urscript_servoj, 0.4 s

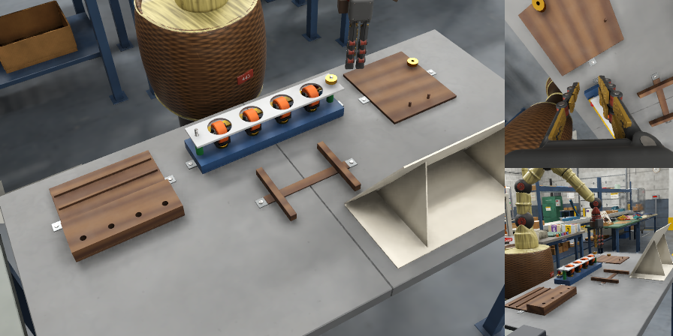R joints -11 4 34 101 -1 41 144, 516 97 138, 0 -1 -100, 74 -67 1, 41. Torso joints 255. Camera 1237 -832 992, -53 43 -73, 67 74 -5
servoj([-0.1994, 0.0668, 0.5960, 1.7544, -0.0104, 0.7180, 2.5084])
rq_move(175)
set_torso([0.255])

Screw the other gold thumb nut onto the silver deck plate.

servoj([-0.3355, 0.1707, 0.5949, 1.6631, 0.0039, 0.7090, 1.9849])
